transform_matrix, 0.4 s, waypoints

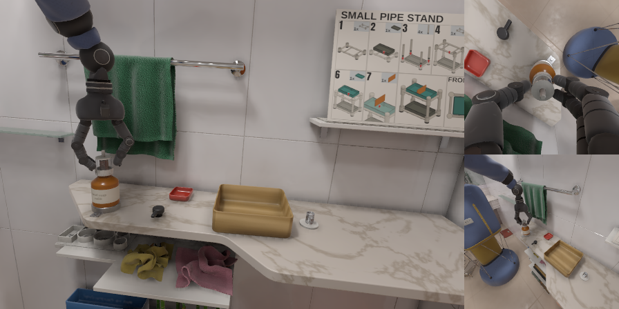R 477 239 141, 0 1 -100, -93 -36 -1, 41, tips 0 -32 176, 15 31 178, -15 32 178. Camera 702 -460 345, 17 95 -25, 98 -16 7
matrix: 0.358 -0.934 0.004 0.477 -0.934 -0.358 0.005 0.239 -0.003 -0.005 -1.000 0.141; gripper: 0.041; thumb: 0.000 -0.032 0.176; index: 0.015 0.031 0.178; middle: -0.015 0.032 0.178

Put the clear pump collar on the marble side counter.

matrix: -0.416 -0.909 0.006 0.477 -0.909 0.416 0.003 0.237 -0.005 -0.004 -1.000 0.142
